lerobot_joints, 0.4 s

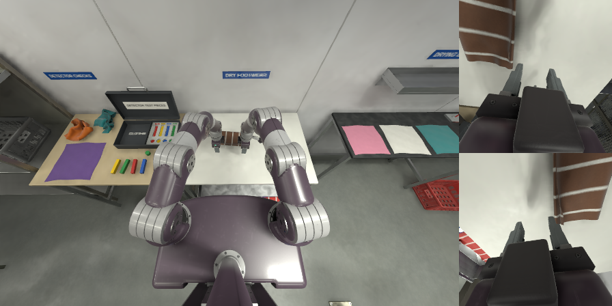R joints -11 74 8 70 0 24 -75, 540 -95 932, 5 1 -100, 100 -7 5, 52. L joints -13 73 19 55 0 31 -81, 549 76 929, 4 -1 -100, -100 7 -4, 51. Torso joints 928. Base. Head 0 60. Camera 14 -1 1787, 50 0 -87, 0 -100 0
{"right_j1.pos": -11.1, "right_j2.pos": 74.5, "right_j3.pos": 7.7, "right_j4.pos": 70.0, "right_j5.pos": 0.1, "right_j6.pos": 24.4, "right_j7.pos": -75.1, "right_grip.pos": 55, "left_j1.pos": -13.1, "left_j2.pos": 72.5, "left_j3.pos": 18.8, "left_j4.pos": 55.1, "left_j5.pos": -0.3, "left_j6.pos": 30.8, "left_j7.pos": -80.7, "left_grip.pos": 55, "t1.pos": 928.1, "forward.pos": 0.0, "left.pos": 0.0, "turn_left.pos": 0.0, "pan.pos": 0.0, "tilt.pos": 60.1}

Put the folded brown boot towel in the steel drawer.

{"right_j1.pos": -11.3, "right_j2.pos": 73.4, "right_j3.pos": 8.3, "right_j4.pos": 71.3, "right_j5.pos": 0.0, "right_j6.pos": 23.3, "right_j7.pos": -74.9, "right_grip.pos": 55, "left_j1.pos": -13.2, "left_j2.pos": 71.3, "left_j3.pos": 19.6, "left_j4.pos": 56.5, "left_j5.pos": -0.4, "left_j6.pos": 29.8, "left_j7.pos": -80.5, "left_grip.pos": 55, "t1.pos": 928.1, "forward.pos": 44.7, "left.pos": -9.8, "turn_left.pos": 0.0, "pan.pos": 0.0, "tilt.pos": 60.1}
